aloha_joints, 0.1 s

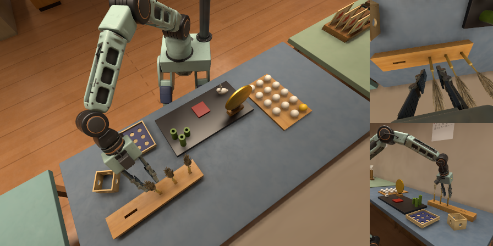R joints 20 43 5 71 30 53 -76, 714 -79 141, 38 36 -85, -68 73 0, 33. Torso joints 278. Base. Camera 821 99 772, -47 -8 -88, -2 100 -8
[0.353, 0.756, 0.085, 1.239, 0.531, 0.930, -1.328, 0.24, 0.278, 0.000, 0.000, 0.000]

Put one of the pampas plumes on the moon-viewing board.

[0.343, 0.774, 0.086, 1.232, 0.530, 0.916, -1.324, 0.24, 0.278, 0.000, 0.000, 0.000]
